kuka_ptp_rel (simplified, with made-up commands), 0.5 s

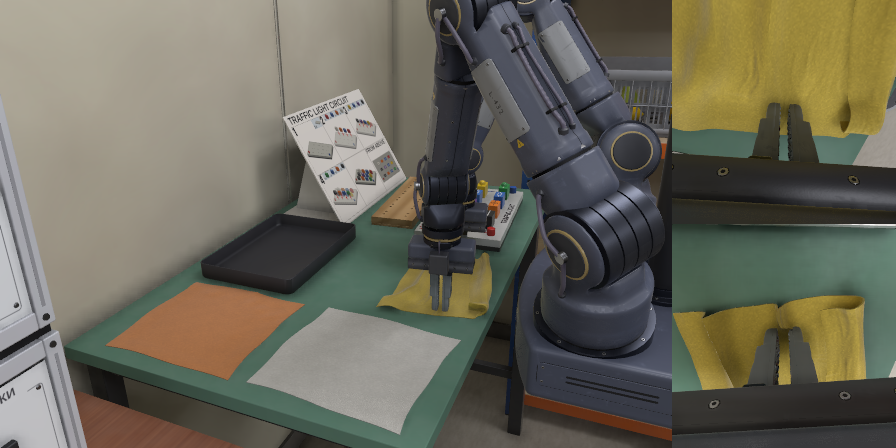R joints -19 37 -10 129 -37 23 127, 339 -146 13, 1 0 -100, -99 -16 -1, 9. L joints -37 44 -8 126 -30 24 -21, 314 42 14, 0 0 -100, -99 -16 0, 7. Torso joints 495. Base. Camera 35 970 550, 43 -83 -37, -89 -45 -4

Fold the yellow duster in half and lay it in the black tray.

R: PTP_REL {A1 0.12, A2 0.24, A3 -0.01, A4 -0.19, A5 0.00, A6 -0.08, A7 -0.08}
R: GRIP(8.2)
L: PTP_REL {A1 -0.11, A2 0.22, A3 -0.13, A4 -0.06, A5 -0.07, A6 -0.13, A7 0.13}
L: GRIP(1.8)
